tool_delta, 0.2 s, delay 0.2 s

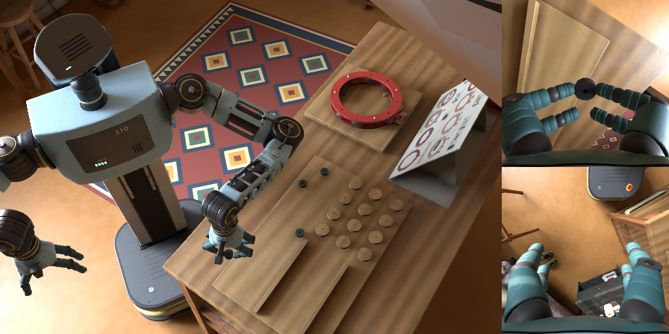R -550 1034 453, 0 100 0, 92 0 40, 112, tips 19 -66 131, 19 66 131, -19 66 131, -19 -66 131. L -138 1152 554, 1 100 0, -98 1 19, 21, tips 19 18 109, 19 -19 109, -19 -15 107, -19 14 107. Base. Camera 1248, -6 81 58, 100 7 0

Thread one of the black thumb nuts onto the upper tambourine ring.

R503498499500500500500t500500500r500500500 L499503498500500500485t500498500i500504498m500500500r500501501 B447510527
